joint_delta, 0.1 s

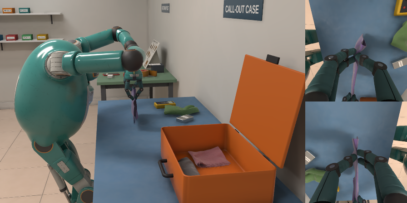R joints 98 51 -71 119 -85 90 90, 369 -74 972, 0 -1 -100, -100 0 0, 0, tips 0 -6 146, 12 9 148, -12 10 147. L joints 106 61 -84 123 -80 79 84, 373 120 973, 0 0 -100, 100 1 0, 0, tips 0 5 145, 12 -8 147, -12 -7 146. Torso joints 465. Base. Camera 232 -1756 1419, 13 95 -27, 99 -14 -1

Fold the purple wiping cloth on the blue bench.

R499501500500500500499500t500524487i500481491m500482492 L500499500499500500500500t500479488i500517492m500516492 B500466500
